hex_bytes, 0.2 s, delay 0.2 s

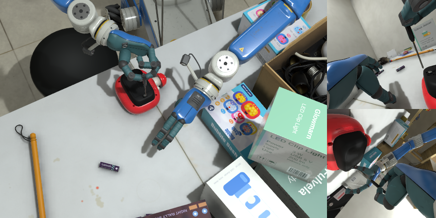R 25 1140 634, 30 11 -95, 95 4 31, 0, tips 18 34 107, 19 52 108, 7 45 63. L 69 1238 541, -54 76 -37, 28 57 77, 85, tips 15 3 124, 21 -97 125, 4 -97 125. Base. Camera 1289, 5 90 44, 100 -6 0

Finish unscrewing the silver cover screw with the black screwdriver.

7FC7F17F9A2A811823FFF80080080080180C8008007F980C8008008008008008001C4800800800800800800800800800800800800
